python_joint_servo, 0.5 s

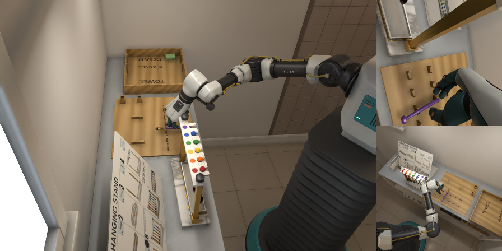R joints 6 66 100 48 -83 2, 397 -572 110, -35 -30 -89, 93 -4 -35, 25, tips 15 27 124, 24 67 125, 6 67 125, -10 40 66, -21 39 60. Torso joints 345. Base. Camera 1075 166 1016, -52 -52 -68, -74 67 6
arm.servo_j([0.098, 1.144, 1.747, 0.844, -1.456, 0.041])
arm.gripper.move(0.025)
arm.move_thumb(0.015, 0.027, 0.124)
arm.move_index(0.024, 0.067, 0.125)
arm.move_middle(0.006, 0.067, 0.125)
arm.move_ring(-0.010, 0.040, 0.066)
arm.move_little(-0.021, 0.039, 0.060)
torso.move(0.345)
base.move(0.000, 0.000, 0.000)

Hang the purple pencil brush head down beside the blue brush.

arm.servo_j([0.281, 1.146, 1.415, 1.312, -1.509, -0.974])
arm.move_thumb(0.016, 0.027, 0.124)
arm.move_middle(0.006, 0.066, 0.125)
